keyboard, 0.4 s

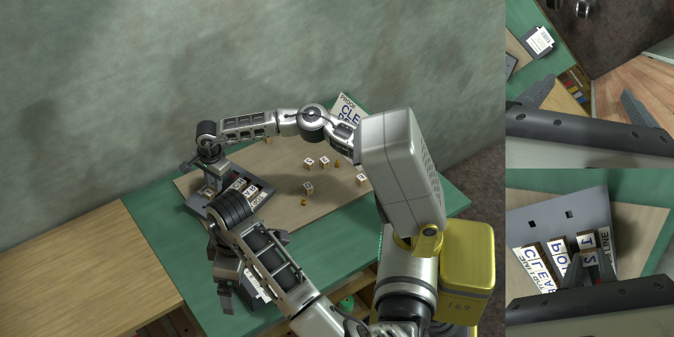R -170 1389 1210, 0 100 0, -77 0 64, 25. L -70 1005 635, 0 100 0, -23 0 -97, 110. Base. Camera 1453, -3 74 67, 100 4 0

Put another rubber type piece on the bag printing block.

R> a1 f9 s1 x25
